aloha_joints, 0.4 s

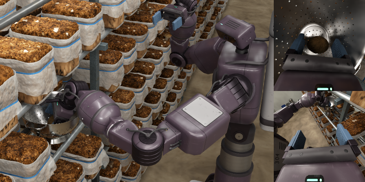R joints 55 33 6 139 -96 85 19, 415 -100 1381, 34 90 -26, 93 -36 -1, 94. L joints 50 67 -33 93 59 -73 -112, 699 406 1126, 57 4 -82, 50 -81 31, 81. Torso joints 279. Camera -5 1686 2035, 25 -84 -48, -95 -30 4
[0.875, 1.165, -0.583, 1.631, 1.024, -1.275, -1.949, 0.86, 0.958, 0.574, 0.101, 2.424, -1.681, 1.490, 0.331, 1.00, 0.279]

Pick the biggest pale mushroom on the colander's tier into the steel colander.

[0.853, 1.176, -0.541, 1.706, 0.880, -1.218, -1.762, 0.86, 0.958, 0.574, 0.101, 2.425, -1.681, 1.490, 0.331, 1.00, 0.279]
